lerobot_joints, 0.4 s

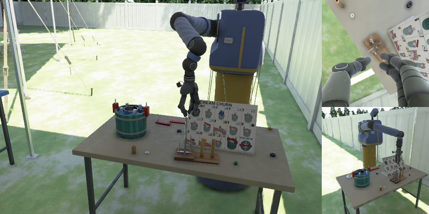R joints 100 11 -121 53 -73 27 -19, 1003 -136 285, -4 2 -100, -88 48 4, 22, tips 0 -23 177, 15 21 178, -15 22 178. Torso joints 782. Base. Camera 2351 189 822, -88 -32 -35, -34 94 1
{"j1.pos": 99.7, "j2.pos": 11.4, "j3.pos": -120.9, "j4.pos": 52.5, "j5.pos": -73.2, "j6.pos": 26.8, "j7.pos": -19.5, "grip.pos": 14, "thumb_x.pos": 0.0, "thumb_y.pos": -23.0, "thumb_z.pos": 176.7, "index_x.pos": 15.2, "index_y.pos": 21.3, "index_z.pos": 178.5, "middle_x.pos": -15.2, "middle_y.pos": 21.7, "middle_z.pos": 178.4, "t1.pos": 782.3, "forward.pos": 0.0, "left.pos": 0.0, "turn_left.pos": 0.0}

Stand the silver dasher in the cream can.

{"j1.pos": 99.7, "j2.pos": 11.7, "j3.pos": -120.8, "j4.pos": 52.7, "j5.pos": -73.2, "j6.pos": 26.7, "j7.pos": -19.5, "grip.pos": 15, "thumb_x.pos": 0.0, "thumb_y.pos": -23.3, "thumb_z.pos": 176.8, "index_x.pos": 15.2, "index_y.pos": 21.1, "index_z.pos": 178.5, "middle_x.pos": -15.2, "middle_y.pos": 21.9, "middle_z.pos": 178.5, "t1.pos": 782.3, "forward.pos": 0.0, "left.pos": -0.1, "turn_left.pos": 0.0}
